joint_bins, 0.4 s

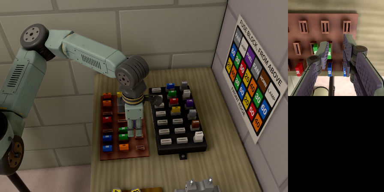R joints -79 108 73 118 66 95 -43, 608 109 106, 0 0 -100, 1 -100 0, 24. Torso joints 584. Base. Camera 587 -424 823, 7 68 -73, 100 -9 1

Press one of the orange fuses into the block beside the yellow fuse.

120 125 128 156 129 119 110 51 128 128 128 128
